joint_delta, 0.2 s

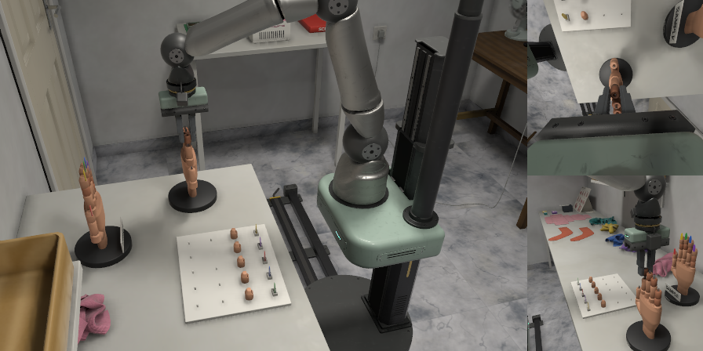R joints 6 11 -4 102 1 67 79, 490 -80 221, 0 0 -100, 100 0 0, 17. Torso joints 417. Camera 561 989 841, -20 -79 -58, -97 24 0

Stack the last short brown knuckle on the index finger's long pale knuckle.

R500504500511501484499494
